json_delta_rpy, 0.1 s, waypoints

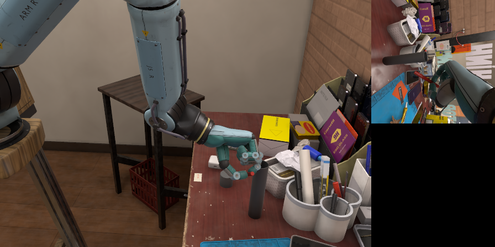R 748 -20 184, 46 -49 -74, 84 51 19, 0, tips 18 36 106, 19 55 107, 7 45 64, -10 41 57, -22 41 52. Camera 654 -585 624, -7 87 -48, 100 8 0

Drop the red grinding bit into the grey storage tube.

{"arm": {"position": {"x": 15.0, "y": 17.5, "z": 41.8}, "rotation": {"roll": -11.8, "pitch": -5.8, "yaw": 9.4}, "thumb": {"thumb_x": 0.4, "thumb_y": 3.1, "thumb_z": -1.4}, "index": {"index_x": 0.8, "index_y": -2.4, "index_z": -1.0}, "middle": {"middle_x": 0.0, "middle_y": 0.0, "middle_z": -0.1}, "ring": {"ring_x": 0.8, "ring_y": -0.5, "ring_z": 0.5}, "little": {"little_x": 0.6, "little_y": -0.9, "little_z": 0.4}}}
